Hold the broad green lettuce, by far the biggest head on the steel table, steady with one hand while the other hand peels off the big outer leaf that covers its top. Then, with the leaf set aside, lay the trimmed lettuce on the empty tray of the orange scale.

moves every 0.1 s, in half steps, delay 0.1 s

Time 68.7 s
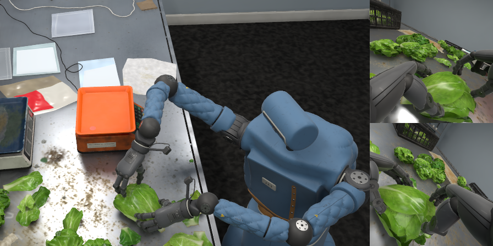C540 R470825552499600499431499427059t517510623i527588625m506585624r487541559e498785649 L488833533445556562571492570086t516503624i528403625m506398625r483405621e607818502

Ri500496500 Li502501500m499502500
Ri499495500 Li502501500m499502500
R502498500500500500500i499494501 L502498500i502501500m499502500
Li502501500m499502500
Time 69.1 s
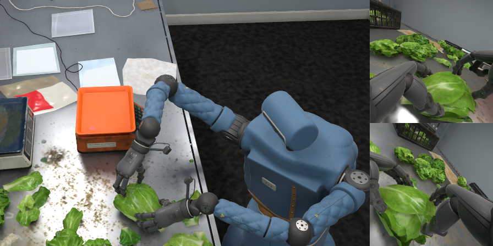C540 R470825552500600499432499427062t517508623i527588624m506586624r487540566e498785649 L488833533445556562571493570085t516503624i528403625m506398625r483405621e607818502

Ri499494500 Li502501500m499502500
Li502501500m499502500
Li502501500m499502500
Rt500498500i500496500m500501500 Li502501500m499502500
R506498503t500493500i500502501m500507500 L504498500502500502500i502501501m499501501
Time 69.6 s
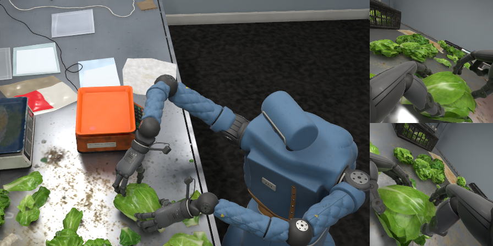C540 R470824552499600498431498427061t517508623i527586624m506586624r487540567e498785649 L488833533445556562571493570085t517503624i528404625m506399625r483405621e607818502

Rt500487500i501509501m500512500 L504500500505500507500i502501501m499501501e505506495
R504492500t500484499i501513500m500516500 L504500500507500509500i501501500m499502500
R502486498t500486498i501515498m500515500 L504500500507500509500i501501500m499502500e505504495
R511478495m500509500 L504500500507500507500i501500500m499502500
